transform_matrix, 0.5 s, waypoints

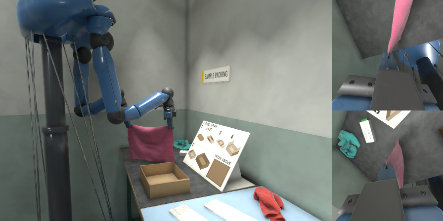R 500 -189 238, 26 23 -94, -68 -64 -35, 3. L 306 19 238, 33 14 -93, -69 -64 -34, 3. Base. Camera -213 -1199 462, 56 83 -10, 83 -56 -1
right matrix: 0.682 -0.685 0.257 0.500 -0.731 -0.641 0.234 -0.189 0.004 -0.348 -0.938 0.238; gripper: 0.003
left matrix: 0.646 -0.687 0.333 0.306 -0.754 -0.642 0.137 0.019 0.120 -0.339 -0.933 0.238; gripper: 0.003
base: 0.000 0.000 0.000

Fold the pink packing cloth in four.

right matrix: 0.682 -0.680 0.268 0.489 -0.731 -0.637 0.244 -0.198 0.005 -0.362 -0.932 0.254
left matrix: 0.639 -0.683 0.355 0.295 -0.758 -0.638 0.137 0.010 0.132 -0.357 -0.925 0.252
